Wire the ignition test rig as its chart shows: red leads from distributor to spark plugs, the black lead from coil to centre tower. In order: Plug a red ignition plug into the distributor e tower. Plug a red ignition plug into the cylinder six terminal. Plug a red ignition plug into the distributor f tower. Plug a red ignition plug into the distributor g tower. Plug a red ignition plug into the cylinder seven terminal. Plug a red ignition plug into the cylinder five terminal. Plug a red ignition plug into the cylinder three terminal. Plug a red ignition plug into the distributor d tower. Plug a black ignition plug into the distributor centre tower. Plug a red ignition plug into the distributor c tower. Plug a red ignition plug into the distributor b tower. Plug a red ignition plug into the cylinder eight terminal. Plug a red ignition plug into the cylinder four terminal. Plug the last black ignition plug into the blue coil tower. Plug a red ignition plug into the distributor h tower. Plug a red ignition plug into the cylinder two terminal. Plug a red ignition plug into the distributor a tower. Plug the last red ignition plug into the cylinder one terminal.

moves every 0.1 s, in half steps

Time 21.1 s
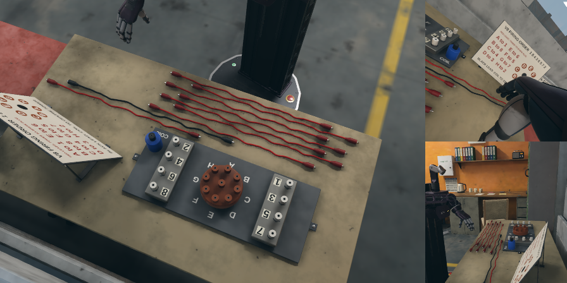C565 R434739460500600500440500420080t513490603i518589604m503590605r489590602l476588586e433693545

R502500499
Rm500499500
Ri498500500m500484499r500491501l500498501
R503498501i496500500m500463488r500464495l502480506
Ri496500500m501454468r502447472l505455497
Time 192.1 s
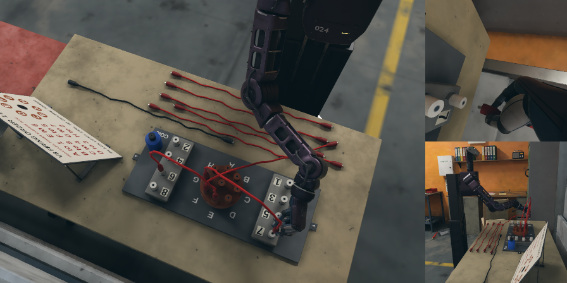C565 R540763304426562472535500407004t513528604i513551605m506538553r491535547l482535543e529731395

R501524502
R501524502501500504500
R499524503
R501520502
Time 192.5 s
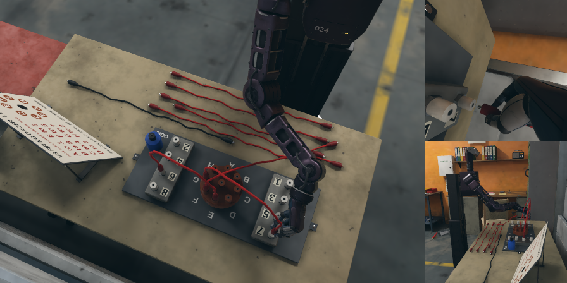C565 R540768304425560473535502406004t513528604i513551605m506538553r491535547l482535543e531731395

R501518502
R501514502
hold
R503502501
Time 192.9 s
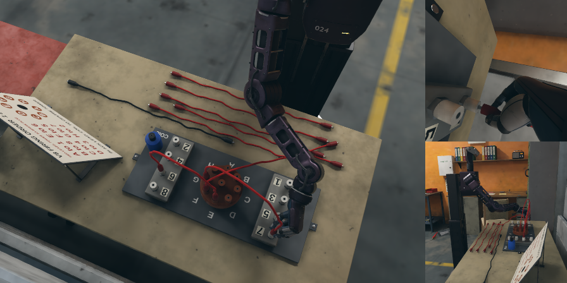C565 R540770304425560472535501407004t512528604i513551605m506538553r491535547l482535543e532731395

hold
hold
hold
hold
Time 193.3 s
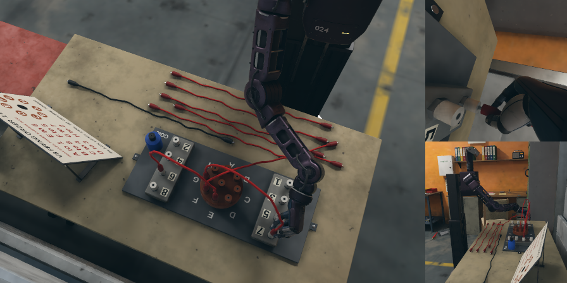C565 R540770304425560472535501406004t512528604i513551605m506538553r491535547l482535543e532731395

R498504501496500498500t505531484i506470483r500501500
R498508504492500496500t506532483i507468482
R496514505t506533482i507468481
R496518508
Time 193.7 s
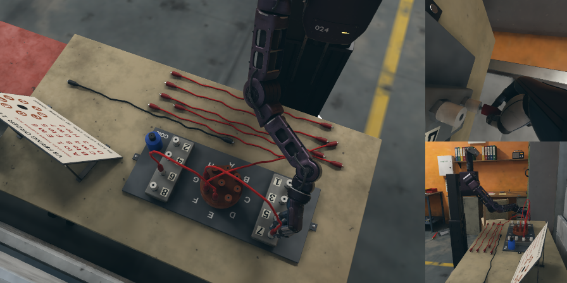C565 R539771304426560470536497407003t511529604i513551605m506538553r492536547l482535542e531732396

R496524508
R494530509
R494530509t507531483e495502503
R493524507
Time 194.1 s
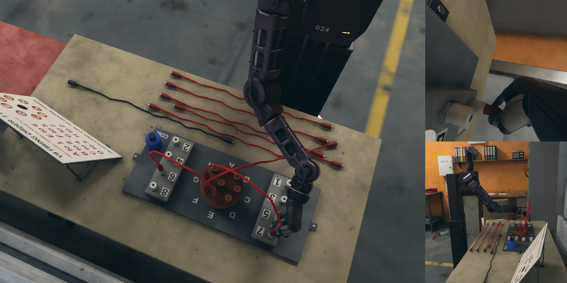C565 R540774304426560469536496407002t509531603i513553605m506538553r492536547l482535542e531733397

Rt510529485
Rt508530484
hold
hold
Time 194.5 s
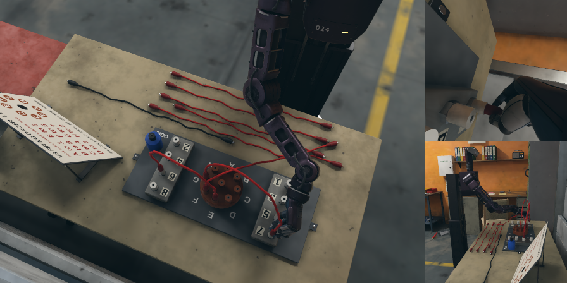C565 R540774305426560469536496407002t508531602i513554605m506538553r492536547l482535542e531733397

R497508502t504516494i503480493
R501496497t501500500i500499500
R501496497t500498500i500502500
R501496497t500496500i500504500
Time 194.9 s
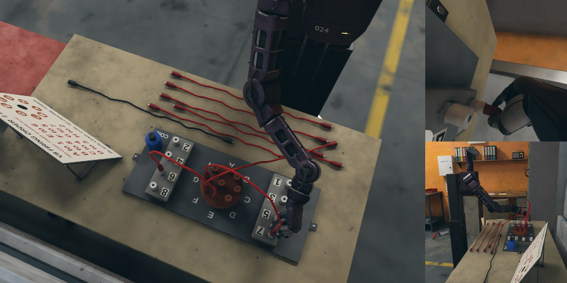C565 R540774304426561470535497407006t508528603i512556606m506538553r492536547l482535542e531732396

R506494501i500504500
R515490504t500498500i500502500
R524486511i500499500
R531482513t502496501m500499504r500498502l500499501
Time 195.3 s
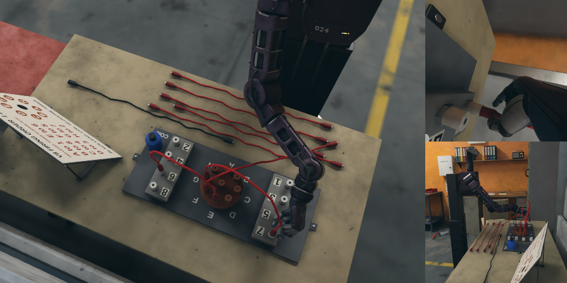C565 R543771305426561470535498407009t508526603i512558606m506538553r492536547l482535542e532733396

R533482514499500496500t503496501m500498506r500498505l500498504
R534482515502498492500t503496501m500498504r500498505l500499503
R535482520504498488500t502498501m500499503r500500503l501499505
R538484525505498482500r500500502
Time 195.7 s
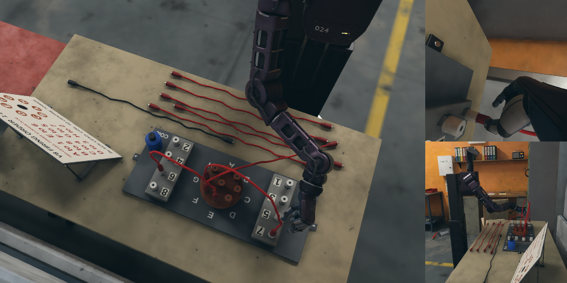C565 R549768309431566471536497407012t512522604i512557606m506535559r492534552l482533548e533734398

R539490529506498477500m500500502r500500502l501500503
R537494533506496472500t501500500m500500502
R531502539508496468500r500500502l500500501
R528506542508498466500m500500502
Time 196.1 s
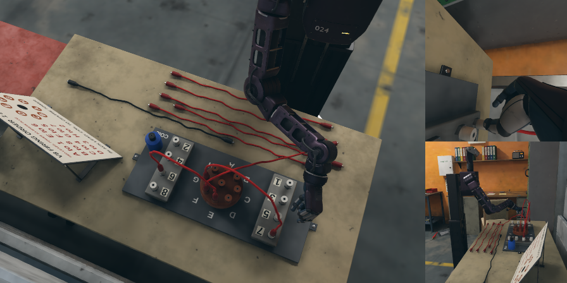C565 R557768316446580473538494408012t512522605i512557606m506535561r492534555l482533550e532737403

R527510547510498462500m500501501
R529510550512498461500
R531512557511498459500m500501501e483516540
R532514558513500458500
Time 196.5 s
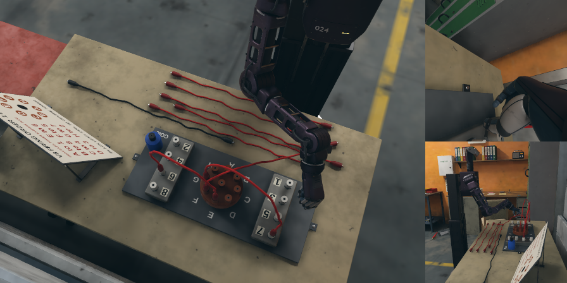C565 R563771327471593479537491407012t513522605i512557606m506536562r492534555l482533550e530741411

R531514561513500458500e480514542
R531516561514500459500e467508537
R531516564515500458500e458504535
R532518565515502458500e468506543
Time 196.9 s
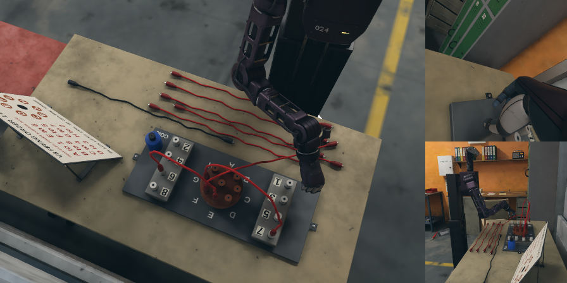C565 R570774340499599490534490406012t513522605i512557606m506536562r492534555l482533550e523743419

R529516565515502458500e481510551
R530516567515504458500e489512555
R529516565517504460500
R528516563517504460500
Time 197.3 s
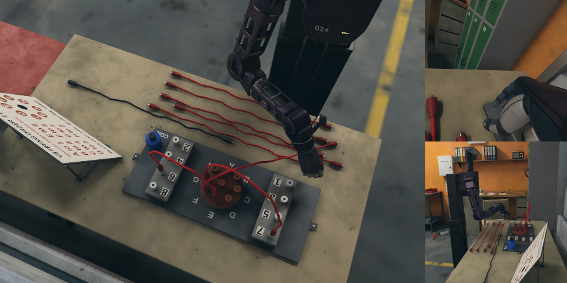C565 R576777354527596500528492404012t513522605i512557606m506536562r492534555l482533550e520745430

R524516561516504463500
R522514562515504466500
R522514565513504469500
R523514564513504472500
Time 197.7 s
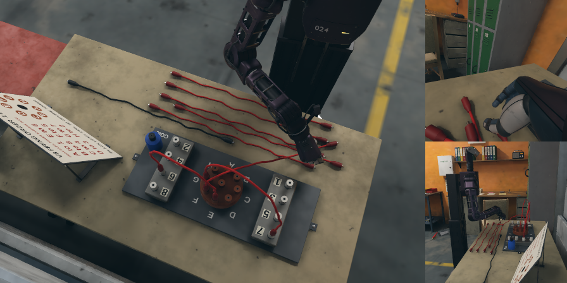C565 R581779367549587509524496403012t513522605i512557606m506536562r492534555l482533550e518745441

R520512559512502478500
R518512553509502482500
R516510542507502488500
R514508532504500492500
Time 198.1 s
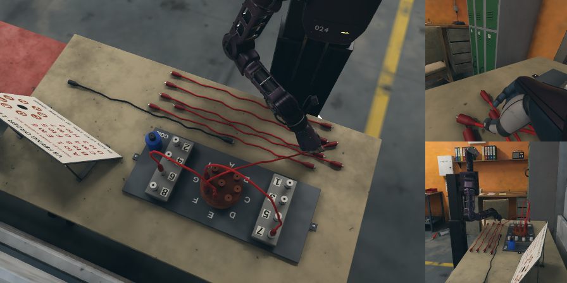C565 R584781377558580513523499403012t513522605i512557606m506536562r492534555l482533550e517745450

R508504516502500496500
R503502505
hold
hold
R521506503t500501500i500498500
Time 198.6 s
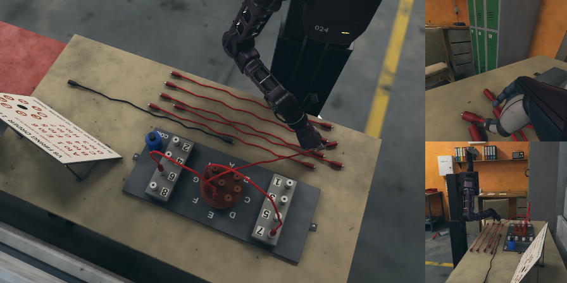C565 R585782379560579513522500403012t513522605i512557606m506536562r492534555l482533550e517745452

R541512507499498503500
R555522511499496506500
R557532510499496506500
R549536508
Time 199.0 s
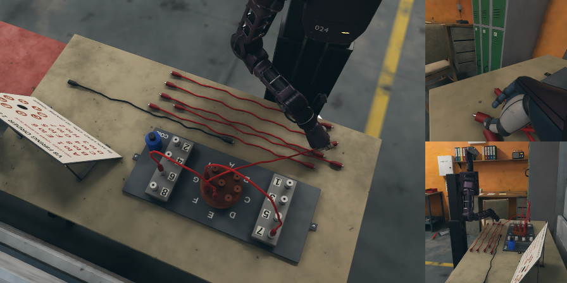C565 R594786381557581514524500403011t513523604i513555606m506536562r492534555l482533550e525747452

R532536505
R518528502
R510522501
R506512494
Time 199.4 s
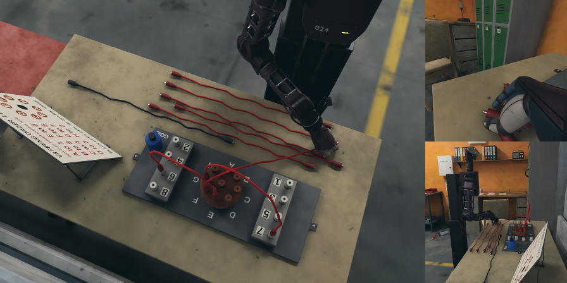C565 R599792382557581514525500403010t513523604i513555606m506536562r492534555l482533550e529747452

R504504485
R504500481
R501500480
R497502488
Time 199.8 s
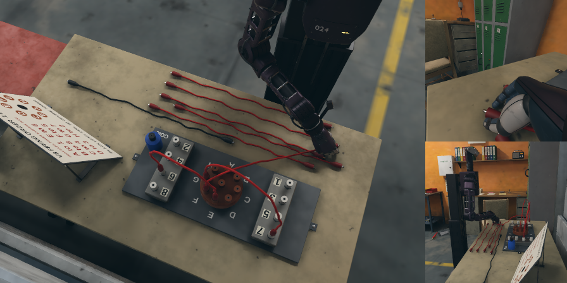C565 R600792379557581514525500403011t513523605i513555606m506536562r492534555l482533550e530748449

R491500494
R489500498
R489500498
hold
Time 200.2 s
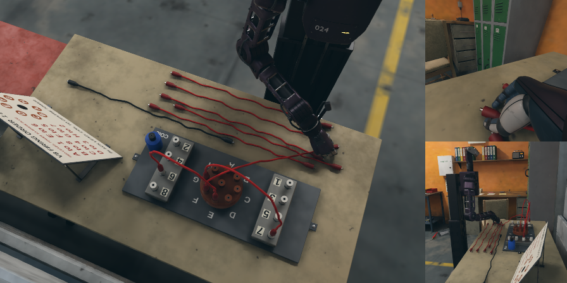C565 R597792378557581514525500403011t513523604i513555606m506536562r492534555l482533550e528748448

Rl500500501
hold
hold
hold
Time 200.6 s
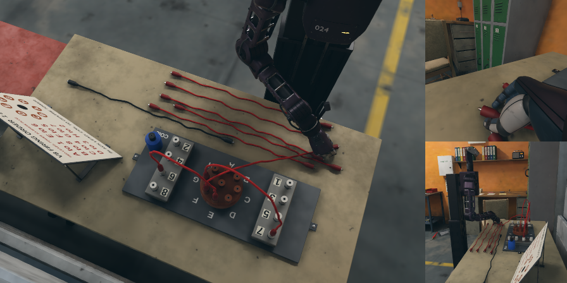C565 R597792378557581514525500403010t513523605i513555606m506536562r492534555l482533550e528747448

Rt500505500i501494500
hold
Rt500505500i501493500
R502502499t500505499i500494498l500500499
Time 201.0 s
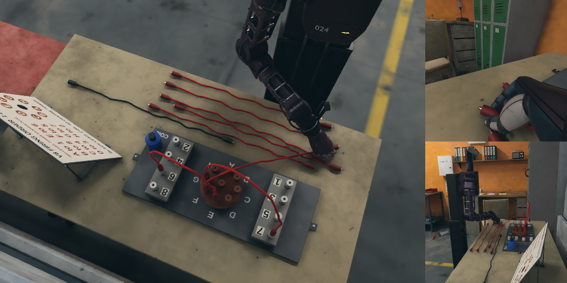C565 R597792378557581514525500403006t513525605i513552606m506536562r492534555l482533550e528747448

Rt501515495i502484494m500500498r500500498l500500498
Rt502520492i504481491m500500497
Rr500500497l501500498
Rt501516495i499484494m500500497l501500498
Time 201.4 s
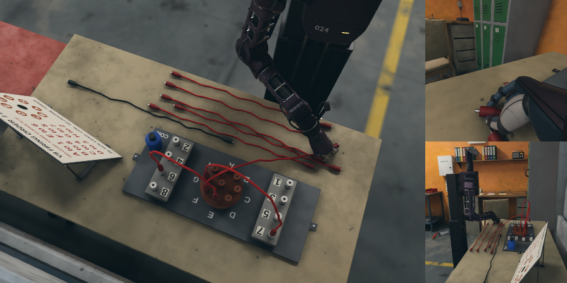C565 R597793378557581514525500403002t511527604i524547605m506537560r492534553l482533548e528747448

R500496500t502512497i491491497r500500498
R500490500i493490496m500500497r500500498l500500498
R501476497498498504500t504514496i500486495r500500498l500500498
R499458491492498513500m500500497r500500498
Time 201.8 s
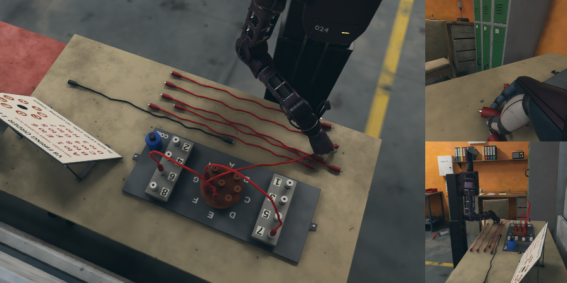C565 R597790378556582514525499403005t510526605i514550606m506537556r492533551l482533546e528747449

R491446479486498522500r500500498l500500498
R479444466480498531500
R469450451476496536500m500501498r500501499l500501499
R462458439475496541500
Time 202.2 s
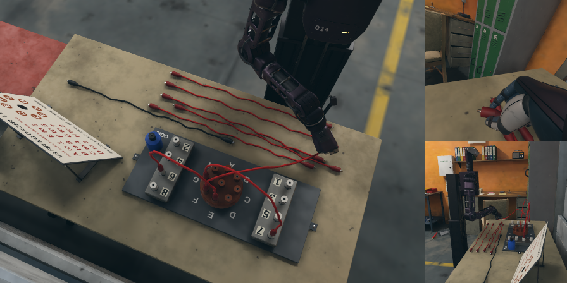C565 R593780371540592503528491404005t510526604i515550606m506537554r492534549l482533544e529748447

R456466431475496546500
R454472427476496547500r500501499l500501499
R452472424477496549500
R452476424480498549500
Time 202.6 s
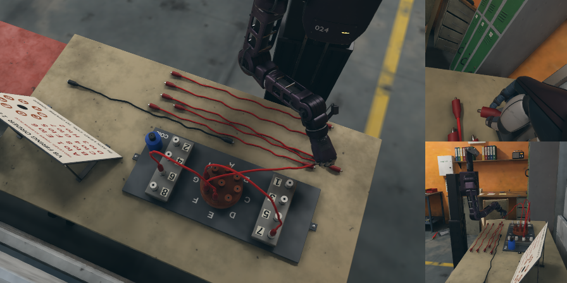C565 R582774356509599487534485407005t510526604i515550606m506538553r492535548l482535543e529747435

R449478424481500551500t503515495i500485494r499501499
R449478424484500552500t503514496i500486495
R446476423487500552500
R443474422487500552500t504517495i503483494r500501500
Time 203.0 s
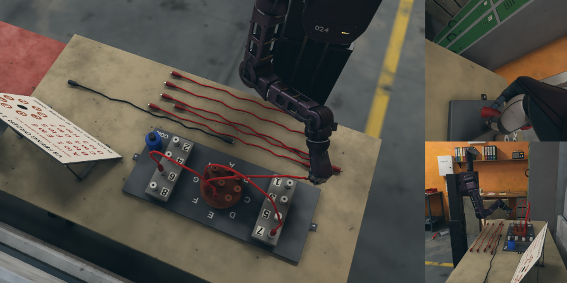C565 R570769340474593476540487409005t510526604i513550606m506538553r491535547l482535543e530745422

R440474425488502551500t503515496i502485495
R437470427488502551500t503517495i503483494
R434468434492504549500t504520493i504480491
R434466441493504543500t504523492i504477490
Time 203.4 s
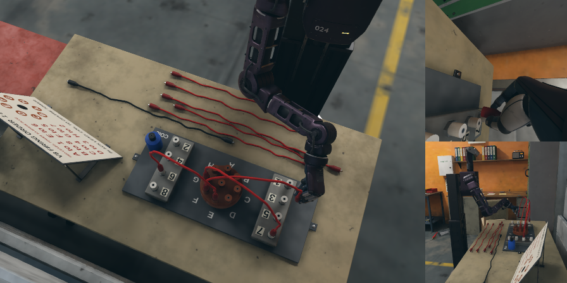C565 R556763325443576469542495409005t511526605i513550606m506538553r491536547l482535543e528740410

R442470452494504535500t505525490i505475488
R452474465494502528500t504523491i504477490
R469482480498502518500t504520493i503480492
R486490490t503515496i502485495
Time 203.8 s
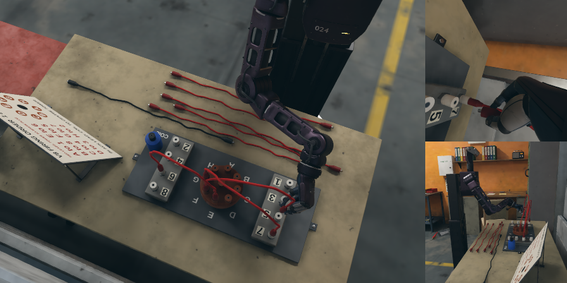C565 R546757317429562468540500409004t511527605i514550606m506538553r491536547l482535543e526736403

R499498498499500503500
hold
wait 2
R501500502
hold
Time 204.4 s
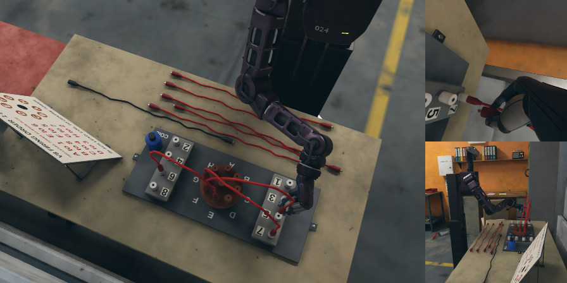C565 R545757316428562468540500409005t511526605i513550606m506538553r491536547l482535543e526736403

R502500503
hold
hold
hold
R501506502501500497500
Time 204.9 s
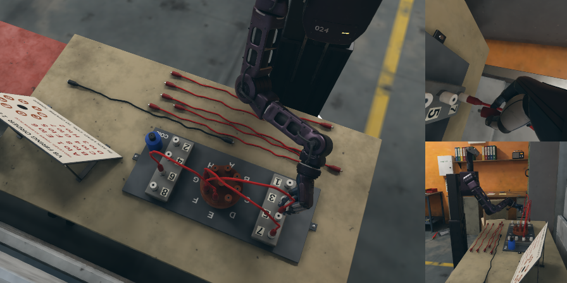C565 R545757317428562468540500409005t511526605i513550606m506538553r491536547l482535543e526736403

R501514502500500493500
R501526502501500490500e493500504
R501534502502500489500
R503536501502500489500
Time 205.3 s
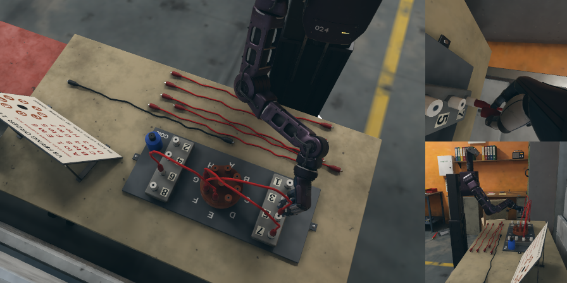C565 R546762317432566469540498409005t511526605i513550606m506538553r491536547l482535543e525736404

R504536502502500492500
R504532502
R501526502499500496500
R501520502
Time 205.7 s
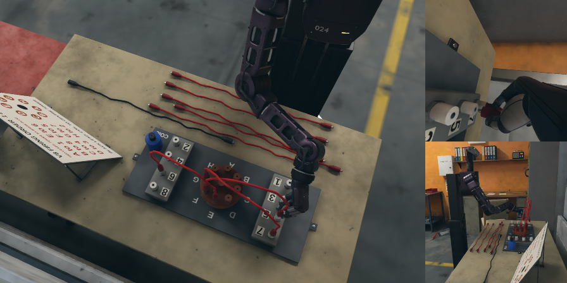C565 R546769317435570469540497408005t511526605i513550606m506538553r491536547l482535543e526737406

R501514502
hold
hold
hold
